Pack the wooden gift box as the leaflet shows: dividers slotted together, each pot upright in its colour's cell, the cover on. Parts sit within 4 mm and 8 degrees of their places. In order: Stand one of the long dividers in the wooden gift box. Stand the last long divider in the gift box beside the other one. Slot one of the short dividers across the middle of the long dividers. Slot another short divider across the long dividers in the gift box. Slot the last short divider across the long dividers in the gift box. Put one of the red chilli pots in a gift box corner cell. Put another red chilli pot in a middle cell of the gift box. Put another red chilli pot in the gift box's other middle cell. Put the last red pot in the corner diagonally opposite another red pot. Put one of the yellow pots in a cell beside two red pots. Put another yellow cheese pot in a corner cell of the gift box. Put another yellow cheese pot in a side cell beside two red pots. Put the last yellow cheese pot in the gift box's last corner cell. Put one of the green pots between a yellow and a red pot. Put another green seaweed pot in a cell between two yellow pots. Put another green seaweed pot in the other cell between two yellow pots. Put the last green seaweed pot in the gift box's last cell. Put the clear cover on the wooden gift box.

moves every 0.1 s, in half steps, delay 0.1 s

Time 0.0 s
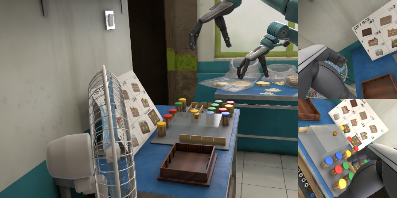C516 R618572577500600500400500499096t515488623i521606624m504606625e706540609 L552525493500600500600500501096t515512623i521394624m504394625e615506438

hold
B500497498
B500489492
B501478483
B501467475
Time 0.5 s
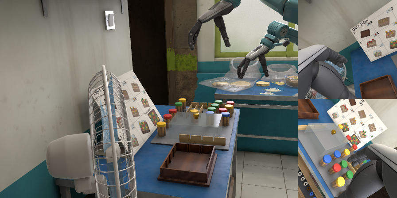C516 R619571581500600500400500500096t515488623i521606624m504606625e707540611 L552525497500600500600500500096t515512623i521394624m504394625e614506441

B501458469
B501450463
B500444458
B500439454
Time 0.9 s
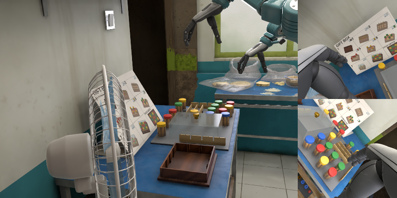C516 R628571609500600500401500511096t515488623i521606624m504606625e717540628 L552525533501600500599499489096t515512623i521394624m504394625e609506467

B500436452
B500435452
B500437452
B500440454
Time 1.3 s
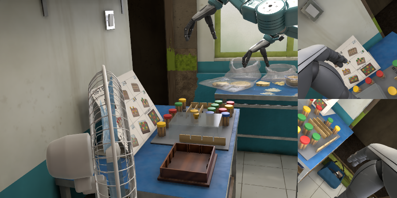C516 R649572651500600500404500527096t515488623i521606624m504606625e743540657 L562525589501600500596499473096t515512623i521394624m504394625e607506519

B500444458
B500451463
B500459469
B501468475
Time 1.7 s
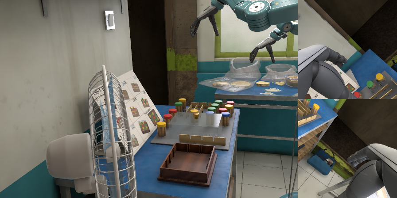C516 R668572679500600500408500538096t515488623i521606624m504606625e762540673 L574525627500600499592499462096t515512623i521394624m504394625e610506552

B501477483
B501488491
hold
hold
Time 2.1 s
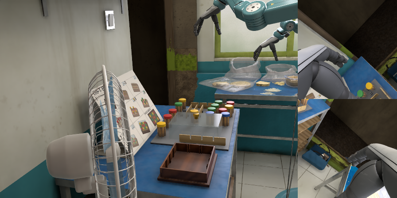C516 R674572686500600500409500542096t515488623i521606624m504606625e767540677 L579525638500600500591500458096t515512623i521394624m504394625e612506561

hold
hold
hold
hold
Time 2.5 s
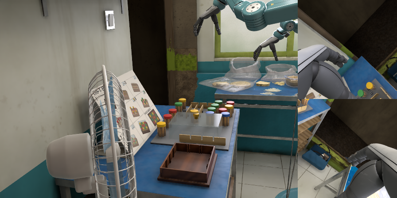C516 R674572685500600500409500542096t515488623i521606624m504606625e767540677 L578525637500600500591500458096t515512623i521394624m504394625e612506561

hold
hold
R500508500e499508498 L499508502e503516505
R500522500e499524498 L499522502e505538510
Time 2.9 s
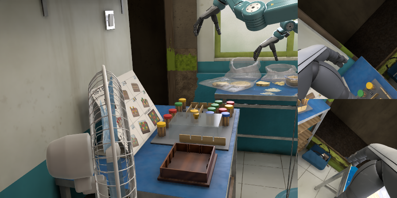C516 R674572685500600500409500542096t515488623i521606624m504606625e767541677 L578525637500600500591500458096t515512623i521394624m504394625e612507561

R500536500e499538498 L498538499e505556512
R500548500e499546496 L498550499e503566511
R499558502e499552489 L500558500e505572510
R499558502499500498500e497552489 L500554500e503568509
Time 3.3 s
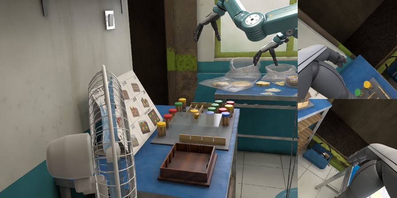C516 R674582685500600500409500541096t515488623i521606624m504606625e767550675 L578536637501600500591499458096t515512623i521394624m504394625e613521563

R500550500e495546494 L500546500e501558509
R498546499e496540501 L500542500e500552508
R498546499499500498500e497540503 L500542500e499552510
R499550502e495540503 L500542500e499554510
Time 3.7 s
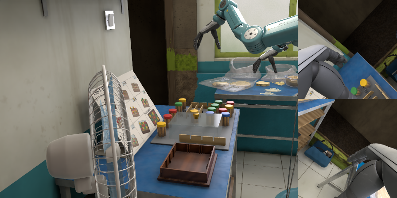C516 R674593685502600499409502542096t515488623i521606624m504606625e766559675 L578545637500600500591500458096t515512623i521394624m504394625e613533565

R499550502499500498500e495540503 L500542500e499554510
R500550500499500498500e495540503 L500540500e500554513
R498548499499500498500e494540505 L502538501e502554513
R498542499499500498500e494538506 L502532501e502552515
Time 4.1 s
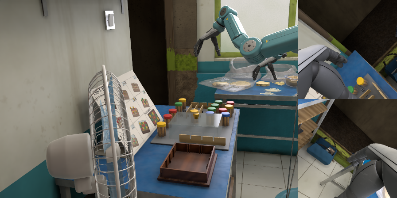C516 R674602686504600498409504541096t515488623i521606624m504606625e766566675 L578553637501600500591500458096t515512623i521394624m504394625e613542566

R500526500499500498500e494530506 L502518501e502538515
Le505520512
hold
R500500500 L501500498
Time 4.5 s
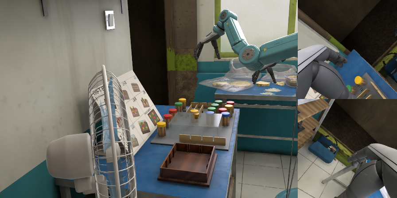C516 R674606686505600497409506541096t515488623i521606624m504606625e765571676 L578556637500600500591500458096t515512623i521394624m504394625e613550569

hold
hold
hold
L500502500
R499502502 L500504500
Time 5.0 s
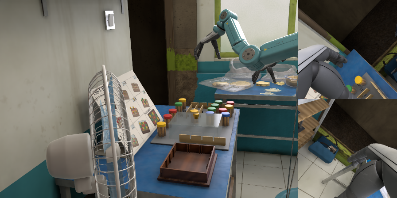C516 R673607686505600497409506541096t515488623i521606624m504606625e765571676 L578556637500600500591500458096t515512623i521394624m504394625e613550569

hold
hold
hold
L502500499500508500500t500494501i500506501m500506500e490498491
L507500498498516501500t500489501i500511501m500512500e481494480
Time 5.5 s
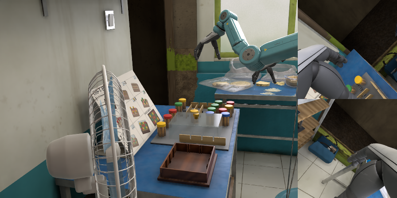C516 R673607686505600497409506541096t515488623i521606624m504606625e765572676 L578557637500600500591499458096t515512623i521395624m504394625e613550568

L510500495498526501500t500489501i500512501m500512500e477492472
L512500495496532501500t500488500i500512500m500512500e476490468
L512500493496536501500t500488500i500511500m500512500e473484465
L512500493496538499500t500488500i500511500m500512500e470478461
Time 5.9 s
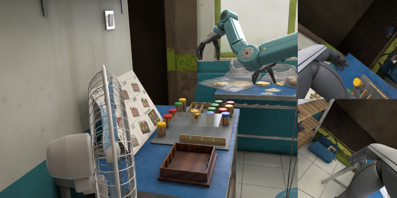C516 R673607686505600497409506541096t515488623i521606624m504606625e764572676 L580556636499600498582499443077t515499624i521408626m504407625e609549564

L512500493496538499500t500487500i500511500m500512500e471474460
L515500492494538498500t500489500i500511500m500512500e474470463
L515500492494538498500t500490500i500512500m500512500e477468466
L514500494494538498500t500491500i500513500m500512500e484476472
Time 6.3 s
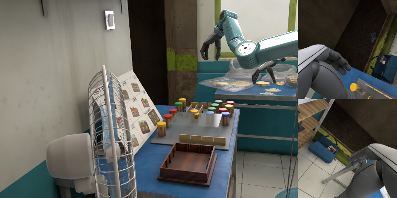C516 R673607686505600497409506541096t515488623i521606624m504606625e764572676 L583556635498600494561496421044t515483624i521424626m504424625e602542554

L512500493494538498500t500491500i500513500m500512500
L512500493494536498500t500490500i500506500m500505500
L512500493495536496500t500491500i500505500m500505500
L514500494495538496500t501492498i500508498m500504499
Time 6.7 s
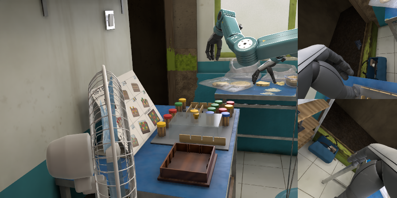C516 R673607686505600497409506541096t515488623i521606624m504606625e764572676 L586557633497599490537492407021t515472625i521437626m504436625e601540552

L512500493495538496500t500499500i500502500m500503500
L512500493494536498500t500497499i500503499m500501499
L514500494494536498500t501488496i499507497m500504498
L514502494493538496500t500499500i500499500m500501500
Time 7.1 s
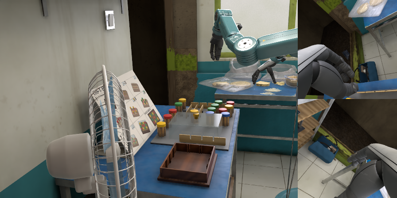C516 R673607686505600497409506541096t515488623i521606624m504606625e764572676 L589557632495599487510488401012t516467624i521441625m504439625e601539552

L514512494493538496500t499503501i500496501m500499501
L512528493493536496500
L512560493493532496500
L511590493495528496500
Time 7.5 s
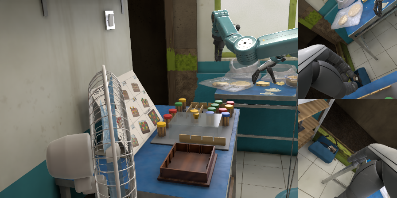C516 R673607686505600497409506541096t515488623i521606624m504606625e764572676 L592561630494599484483483403013t515467624i521440625m504439625e601541553

L508608494497520497500
L505610497496514499500
L504610499498510499500
L502612499
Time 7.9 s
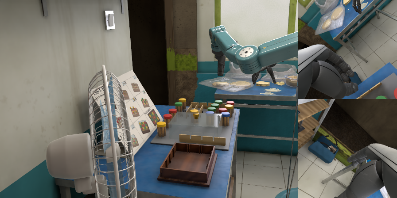C516 R673607686505600497409506541096t515488623i521606624m504606625e764572676 L594583629494598482469481407014t515468624i521439625m504439625e605553551

L501610498500504500500
L500602500
L502582501
L500560500500500500500
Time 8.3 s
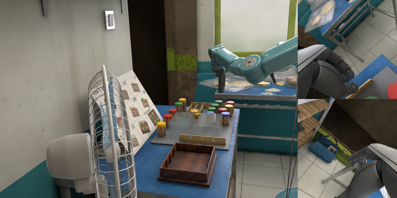C516 R673607686505600497409506541096t515488623i521606624m504606625e764572676 L594605629494598482467481408014t515468624i521439625m504439625e609561550

L500530500
L500510500
hold
hold
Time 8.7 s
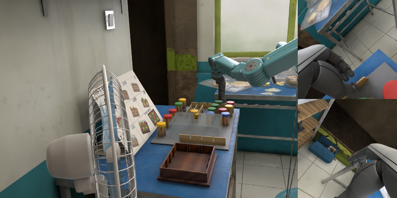C516 R673607686505600497409506541096t515488623i521606624m504606625e764572676 L594611629494598482467481408014t515468624i521439625m504439625e610563550

hold
L498516501
L497534503t500498500i500502500m500503500
L498538501t500496500i500504500m500505500
L499532502t500496500i500504500m500505500
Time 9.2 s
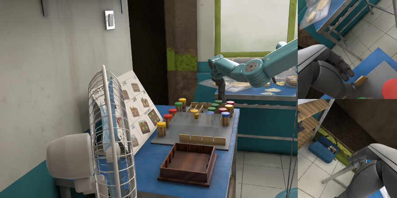C516 R673607686505600497409506541096t515488623i521606624m504606625e764572676 L594616629494598482467481408012t515467624i521440625m504440625e612564551

L500518500t500496500i500505500m500505500
L500508500t500496500i500505500m500505500
Lt500496500i500505500m500505500
Lt500496500i500505500m500502500
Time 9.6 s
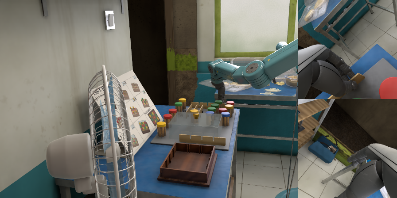C516 R673607686505600497409506541096t515488623i521606624m504606625e764572676 L593619629494598482467481408002t515463624i521446626m504446626e612565551

Lt500496499i500502499m500501499
L500496500t501491496i500505497m500502498
L498480499t502487495i499507496m500504497
L498460499e485482493
